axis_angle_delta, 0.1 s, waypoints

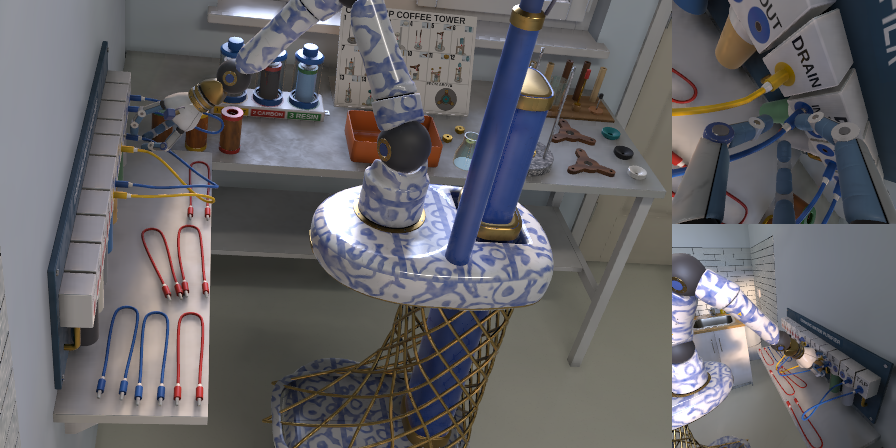R 596 -181 186, 74 0 -67, 34 -86 38, 31, tips 0 -23 146, 20 11 147, -20 12 147. Base. Camera 508 1518 1253, -17 -79 -59, -98 11 14

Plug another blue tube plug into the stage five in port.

position: 0.2 0.1 0.0; rotation: 0.77 0.47 -0.42 0.4; gripper: 2.9; thumb: 0.0 0.2 0.0; index: -0.2 0.0 0.0; middle: 0.2 -0.1 0.0
base: 0.0 0.0 0.0
